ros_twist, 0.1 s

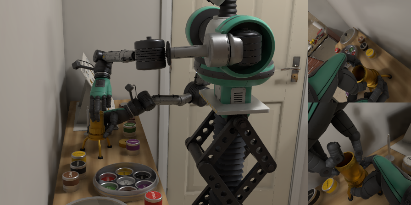R 477 0 73, 52 63 -57, 75 -66 -5, 59, tips 15 10 124, 24 82 125, 6 86 125, -10 43 56, -22 41 51. L 479 3 144, 0 0 -100, -14 -99 0, 42, tips 15 -19 124, 24 -77 125, 6 -77 125, -9 -40 63, -21 -39 57. Base. Camera 462 1424 633, -13 -95 -30, -99 13 2

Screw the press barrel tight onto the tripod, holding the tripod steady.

right_twist: {linear: {x: 0.000, y: 0.000, z: 0.000}, angular: {x: 0.00, y: 0.00, z: 0.00}}
right_gripper: {position: 0.044}
right_thumb: {thumb_x: 0.000, thumb_y: 0.000, thumb_z: 0.000}
right_index: {index_x: 0.000, index_y: 0.000, index_z: 0.000}
right_middle: {middle_x: 0.000, middle_y: 0.000, middle_z: 0.000}
right_ring: {ring_x: 0.000, ring_y: 0.000, ring_z: 0.000}
right_little: {little_x: 0.000, little_y: 0.000, little_z: 0.000}
left_twist: {linear: {x: 0.000, y: 0.006, z: -0.003}, angular: {x: 0.01, y: 0.01, z: -1.80}}
left_gripper: {position: 0.027}
left_thumb: {thumb_x: 0.001, thumb_y: -0.027, thumb_z: -0.011}
left_index: {index_x: 0.001, index_y: 0.030, index_z: -0.010}
left_middle: {middle_x: -0.001, middle_y: 0.022, middle_z: -0.011}
left_ring: {ring_x: 0.000, ring_y: 0.000, ring_z: 0.000}
left_little: {little_x: 0.000, little_y: 0.000, little_z: 0.000}
cmd_vel: {linear: {x: 0.000, y: 0.000}, angular: {z: 0.00}}
